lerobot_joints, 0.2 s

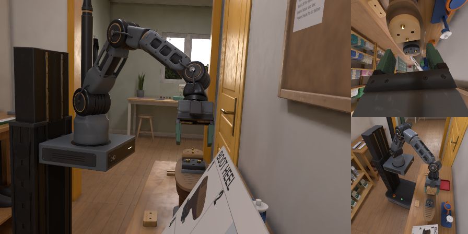R joints 26 30 89 -30 48 -109, 528 -301 224, 9 -45 -89, 98 18 1, 72. Torso joints 505. Base. Camera 637 -1035 390, -21 97 -14, 97 22 5
{"j1.pos": 25.7, "j2.pos": 30.3, "j3.pos": 88.6, "j4.pos": -29.5, "j5.pos": 48.0, "j6.pos": -108.6, "grip.pos": 77, "t1.pos": 505.5, "forward.pos": 0.0, "left.pos": 0.0, "turn_left.pos": 0.0}

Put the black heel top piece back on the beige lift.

{"j1.pos": 28.5, "j2.pos": 33.0, "j3.pos": 82.8, "j4.pos": -29.5, "j5.pos": 48.8, "j6.pos": -112.2, "grip.pos": 77, "t1.pos": 505.3, "forward.pos": 0.1, "left.pos": 0.0, "turn_left.pos": 0.0}
